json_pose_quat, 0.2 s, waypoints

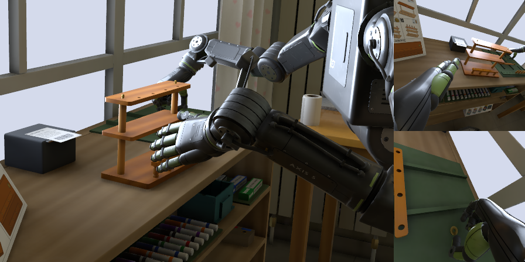R 451 -628 22, -1 0 -100, 91 42 -1, 18, tips 17 24 107, 17 70 108, 6 44 75, -10 40 66, -21 39 60. L 336 201 159, -34 -74 -57, -93 37 7, 30, tips 56 -104 74, 27 -144 97, 4 -154 102, -18 -145 98, -40 -123 85. Base. Camera 372 1247 469, 0 -97 -26, -100 -1 6
{"right": {"position": [0.451, -0.628, 0.022], "rotation": [0.004, -0.539, -0.843, 0.003], "gripper": 0.018, "thumb": [0.017, 0.024, 0.107], "index": [0.017, 0.070, 0.108], "middle": [0.006, 0.044, 0.075], "ring": [-0.010, 0.040, 0.066], "little": [-0.021, 0.039, 0.060]}, "left": {"position": [0.336, 0.201, 0.159], "rotation": [0.400, 0.511, -0.725, 0.232], "gripper": 0.030, "thumb": [0.056, -0.104, 0.074], "index": [0.027, -0.144, 0.097], "middle": [0.004, -0.154, 0.102], "ring": [-0.018, -0.145, 0.098], "little": [-0.040, -0.123, 0.085]}, "base": [0.000, 0.000, 0.000]}

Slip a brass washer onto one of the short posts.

{"right": {"position": [0.452, -0.629, -0.001], "thumb": [0.017, 0.023, 0.107], "middle": [0.006, 0.043, 0.074], "little": [-0.021, 0.039, 0.059]}, "left": {"position": [0.336, 0.201, 0.158], "rotation": [0.401, 0.509, -0.726, 0.230], "thumb": [0.056, -0.103, 0.076], "ring": [-0.018, -0.145, 0.097], "little": [-0.040, -0.124, 0.084]}}
